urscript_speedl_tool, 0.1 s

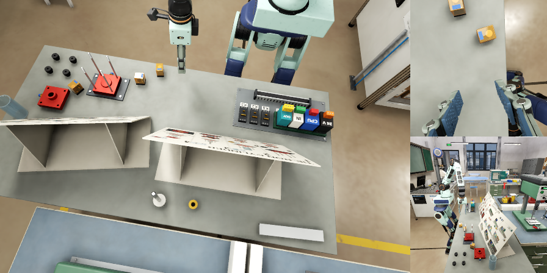R -46 653 558, -2 100 1, -3 -1 100, 56. Base. Camera 778, 5 92 39, 100 -5 0

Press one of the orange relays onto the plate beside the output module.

speedl(in_tool([0.201, 0.095, 0.078, 0.00, -0.03, -0.07]), a=5)
rq_move(150)
set_base([0.000, 0.000, 0.00])
